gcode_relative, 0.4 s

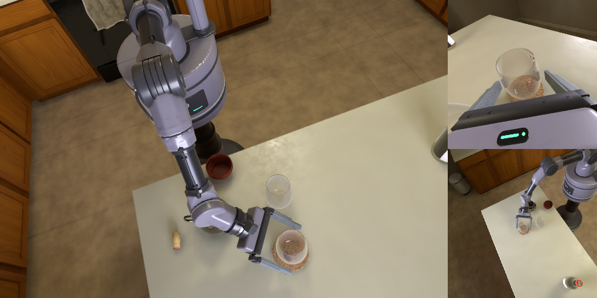R 704 141 53, 47 64 -60, 81 -59 0, 110. Camera 880 49 918, -53 2 -85, 30 94 -17

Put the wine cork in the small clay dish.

G91 G1 X-26.9 Y-39.1 Z60.6 A-2.1 B4.3 C-4.3 S110.0
